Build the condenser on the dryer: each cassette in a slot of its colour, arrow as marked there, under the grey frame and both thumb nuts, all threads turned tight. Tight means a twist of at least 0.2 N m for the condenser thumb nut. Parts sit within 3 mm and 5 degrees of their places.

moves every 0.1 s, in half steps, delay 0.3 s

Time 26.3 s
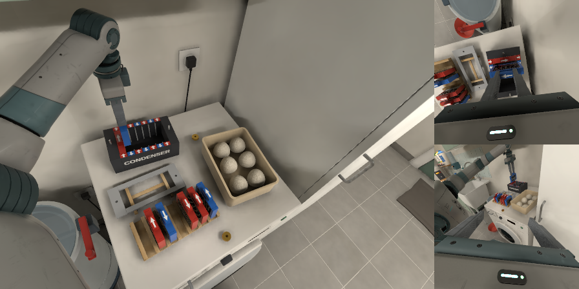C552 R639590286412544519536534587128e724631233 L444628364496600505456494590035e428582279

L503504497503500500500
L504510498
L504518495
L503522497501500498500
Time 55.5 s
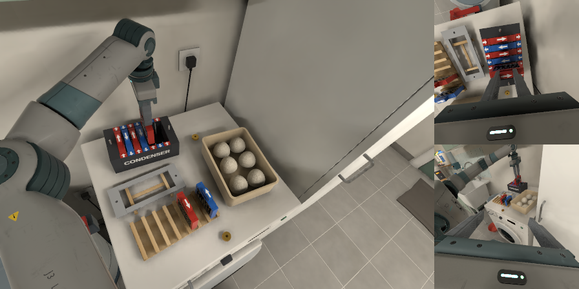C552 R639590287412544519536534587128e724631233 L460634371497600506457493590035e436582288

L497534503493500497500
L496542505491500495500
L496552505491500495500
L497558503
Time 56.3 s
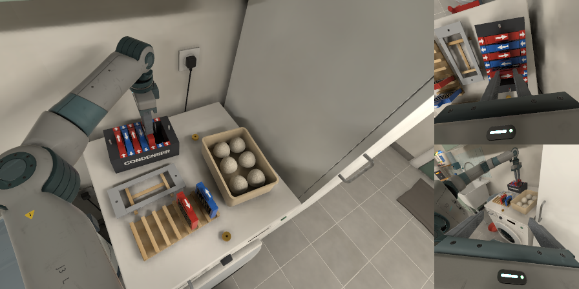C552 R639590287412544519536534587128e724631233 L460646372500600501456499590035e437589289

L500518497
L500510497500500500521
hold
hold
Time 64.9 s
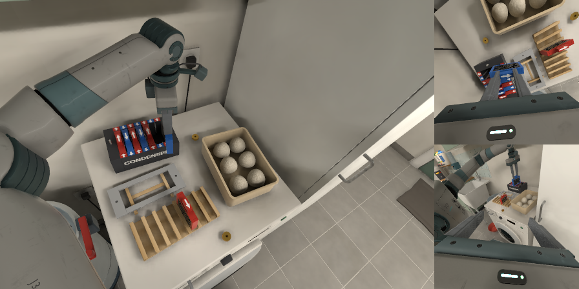C552 R639590287412544519536534587128e724631233 L477626360499600505525505403035e435571285

L477512522503490503500
L491514508
hold
hold
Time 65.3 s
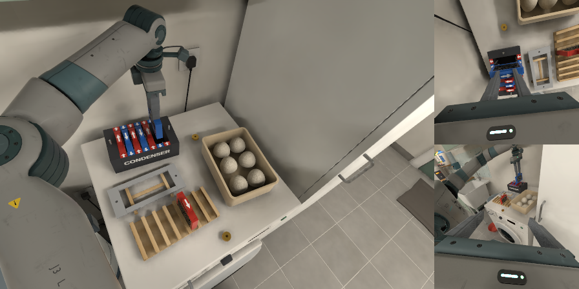C552 R639590287412544519536534587128e724631233 L466626373497600506542507409035e440571289

L500500497
L500500497
hold
hold
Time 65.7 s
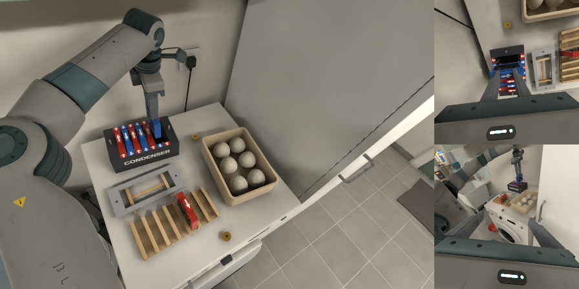C552 R639590286412544519536534587128e724631233 L465629374496600507543508410035e440572290

hold
L500502497
L499508494
L499516494
L499522494
L501526493
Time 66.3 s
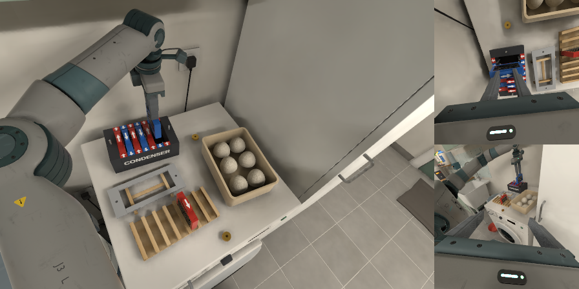C552 R639590286412544519536534587128e724631233 L465629374496600507543508410035e440573290

L501526493
L502524491
L502522491500500497500
L502522494497500497500
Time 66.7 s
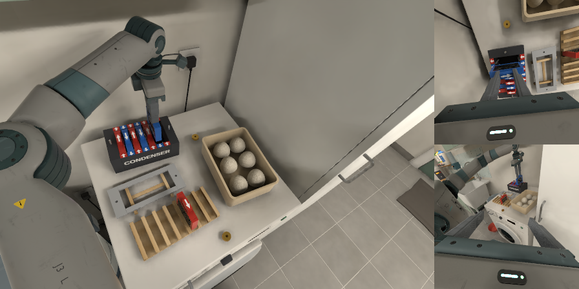C552 R639590286412544519536534587128e724631233 L465633373496600507543508410035e439575289

L500524497495500496500
L499534502493500497500
L497542503489500494500
L497552503
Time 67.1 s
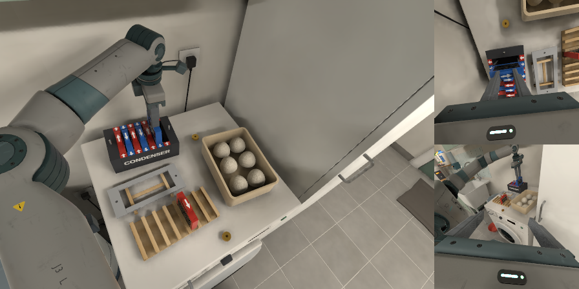C552 R639590286412544519536534587128e724631233 L466637373497600506543507410035e438576289

L499560502493500497500e517526517
L500560500
L498554499
L500542497
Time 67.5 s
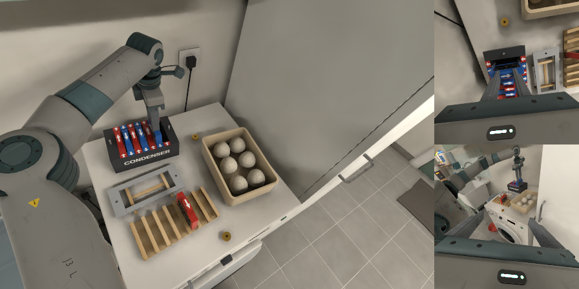C552 R639590287412544519536534587128e724631233 L465644374499600502543502410035e440580291

L500530497
L500518497
L500510497500500500521
hold
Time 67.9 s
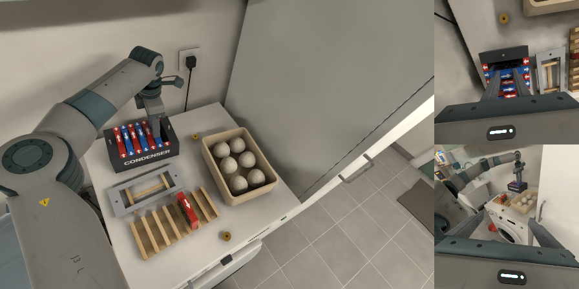C552 R639590287412544519536534587128e724631233 L465653374500600500543501410035e441584292

hold
hold
hold
hold
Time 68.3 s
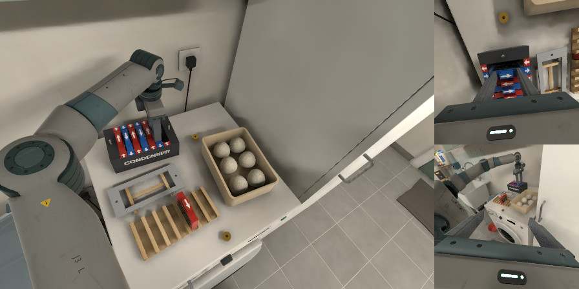C552 R639590286412544519536534587128e724631233 L465654374500600500543501410056e441585292

L500478497
L500454497500502500500
L498432499500514500500
L500428497500534500500
L498444499500566500500
L500468497500594500500e507486503
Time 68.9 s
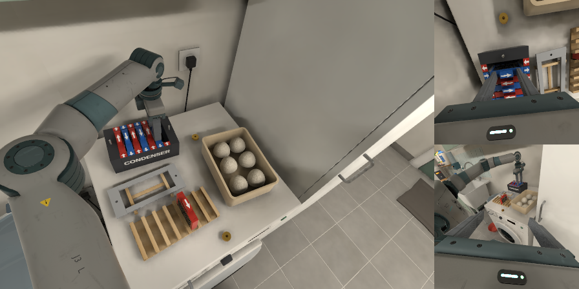C552 R639590287412544519536535587128e724631233 L465652374500600500543500410056e441584292

L497488497500620500500e506492505
L497494497500636500500
L497498497500644500500
L498498496500648500500
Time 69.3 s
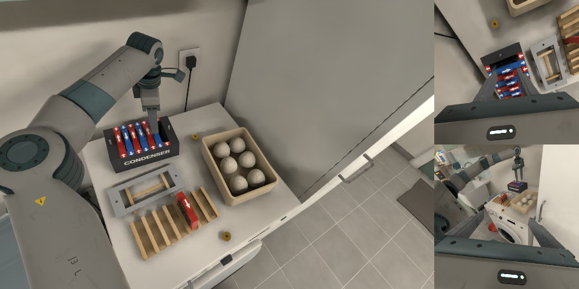C552 R639590286412544519536534587128e724631233 L465643374500600500515500401056e441580292

L500500497499650502500
L500498497499650502500e506506505
L498498499499644502500
L500498497500632500500
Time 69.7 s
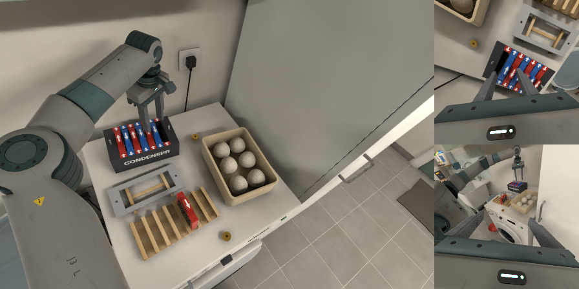C552 R639590286412544519536534587128e724631233 L465642374500600500443500418056e441580292

L503498490500606500500e498500499
L510498478500580500500
L525498451500560500500
L540498422500550500500
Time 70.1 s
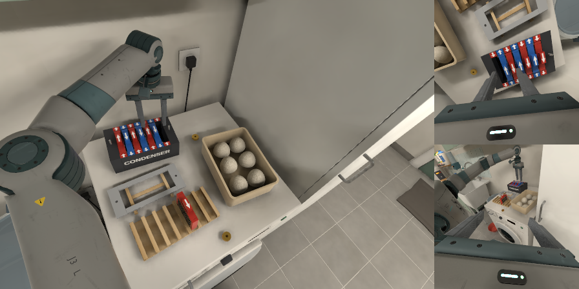C552 R639590286412544519536534587128e724631233 L465642374500600500401500483056e441581292

L552498398500546500500
L559498383498544499500e446500449
L562498376498544499500e451496450
L565498372498544499500
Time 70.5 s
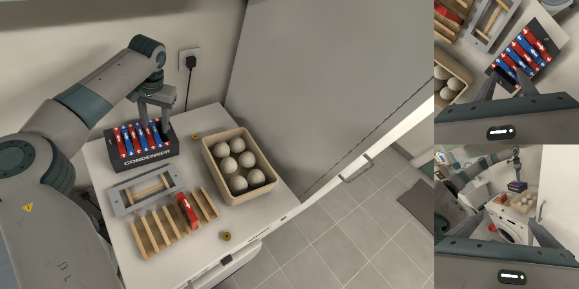C552 R639590287412544519536535587128e724631233 L468642368499600500403499523056e437581289

L565498372498544499500
L566498371498544499500
L566498371498544499500
L566498371498544499500
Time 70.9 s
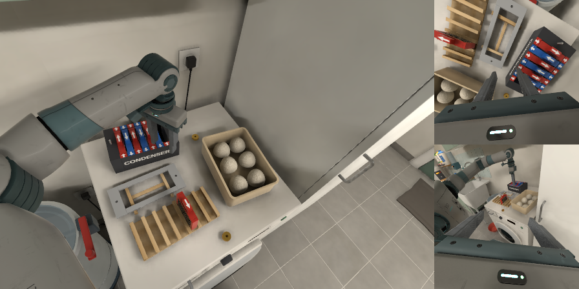C552 R639590286412544519536534587128e724631233 L479642347499600501413499549056e427581279

L565500372498544499500e488494483
L564500377496542499500
L554502392496536499500
L542504413496530499500
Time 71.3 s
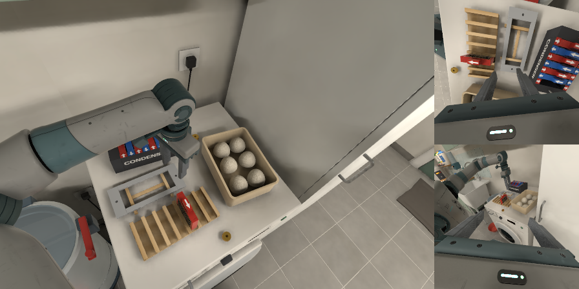C552 R639590286412544519536535587128e724631233 L490642327500600502428499569056e423581274

L527510445498518499500
L515514469498510499500
L506514487
L501510493
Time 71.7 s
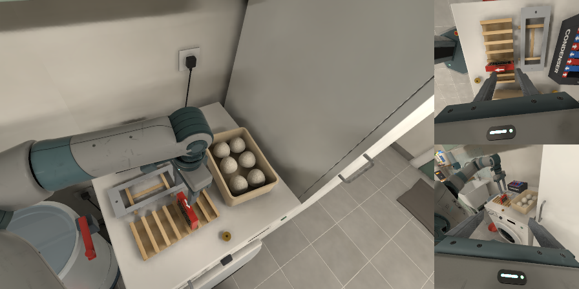C552 R639590286412544519536535587128e724630233 L498642312500600501442499581056e423580273

L500506497
hold
hold
hold
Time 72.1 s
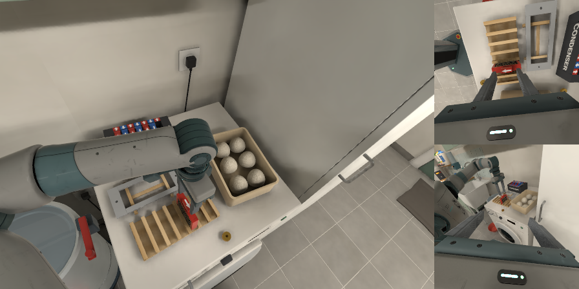C552 R639590287412544519536534587128e724630233 L500645309500600500445500584056e423582274

L497502497
L497508497
L497520497
L498530496
L500538497
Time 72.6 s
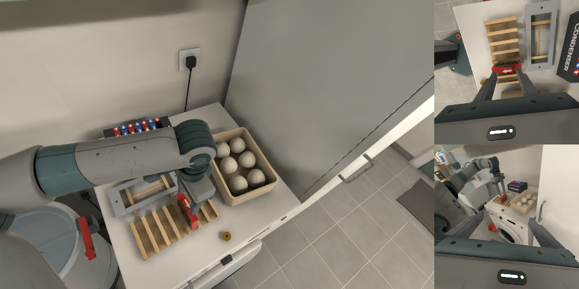C552 R639590286412544519536534587128e724631233 L500645309500600500445500584056e423582274

L500538497
L498532499
L498522499
hold
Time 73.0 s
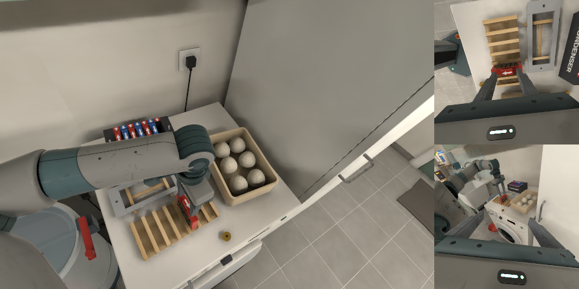C552 R639590286412544519536534587128e724631233 L500650309500600500445500584056e422585274

hold
hold
L500500497501500498468
hold
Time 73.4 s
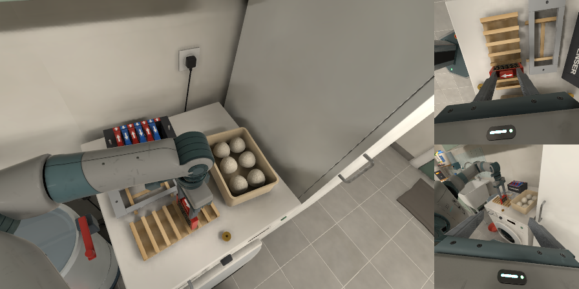C552 R639590286412544519536534587128e724631233 L500654309500600500445500584056e422586274

hold
hold
hold
hold
